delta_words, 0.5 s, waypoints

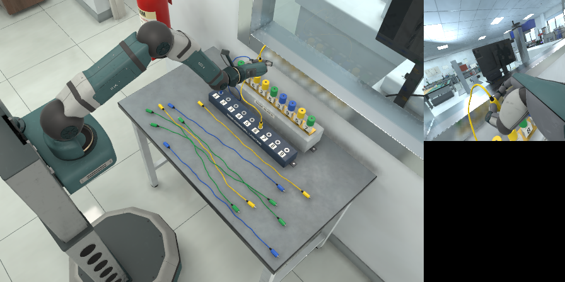R 178 1051 1099, 28 42 87, 96 -11 -26, 1, tips 18 36 106, 18 60 108, 6 45 63. Base. Camera 2125, -1 82 57, 100 1 0

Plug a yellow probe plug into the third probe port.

R right 2 down 61 away 45 tipaway 11 tipleft 4 close 1t501507497i502492496m500500500 B500500500
